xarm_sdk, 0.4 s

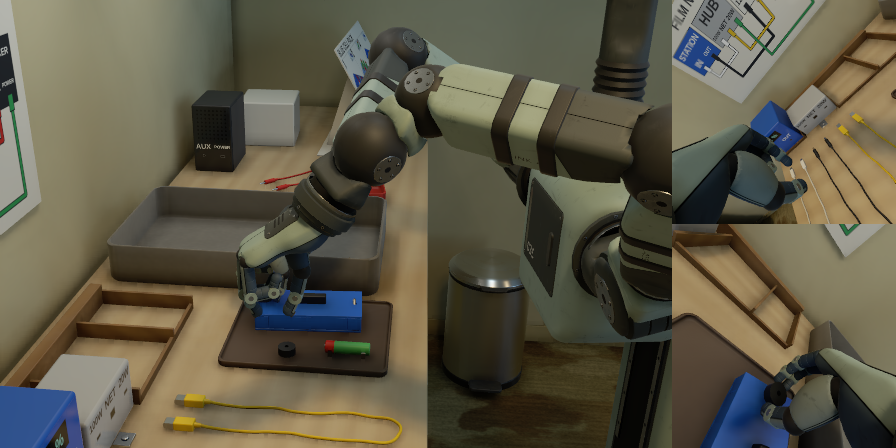R 523 -73 47, -1 0 -100, 93 -37 -1, 26, tips 13 22 104, 20 60 105, 5 61 104, -8 33 54. L 499 271 221, 0 0 -100, -100 0 0, 11, tips 13 -23 104, 13 -56 105, 5 -37 62, -8 -34 56. Base. Camera 470 987 630, -5 -91 -40, -100 5 1
right.set_servo_cartesian([523.1, -72.8, 47.1, -179.6, 0.1, 68.1])
right.set_gripper_position(271)
right.move_thumb(13.2, 22.5, 103.7)
right.move_index(19.5, 60.3, 104.7)
right.move_middle(5.3, 61.3, 104.5)
right.move_ring(-8.1, 33.5, 54.3)
left.set_servo_cartesian([499.0, 270.9, 220.6, 179.9, 0.0, -90.0])
left.set_gripper_position(115)
left.move_thumb(12.9, -22.7, 104.3)
left.move_index(12.6, -55.7, 105.1)
left.move_middle(5.1, -36.8, 62.5)
left.move_ring(-8.4, -33.6, 55.5)
base.move(0.0, 0.0, 0.0)

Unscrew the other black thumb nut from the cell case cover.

right.set_servo_cartesian([522.3, -73.5, 46.5, -179.6, 0.7, 68.1])
right.set_gripper_position(324)
right.move_thumb(12.7, 19.3, 104.5)
right.move_index(19.9, 60.8, 105.1)
right.move_middle(5.3, 61.7, 104.8)
right.move_ring(-8.1, 33.5, 56.2)
left.set_servo_cartesian([498.7, 269.5, 221.2, 179.9, 0.0, -90.0])
left.set_gripper_position(120)
left.move_thumb(13.0, -22.6, 104.3)
left.move_index(12.4, -56.6, 105.7)
left.move_middle(5.1, -36.7, 62.3)
left.move_ring(-7.6, -33.6, 55.6)
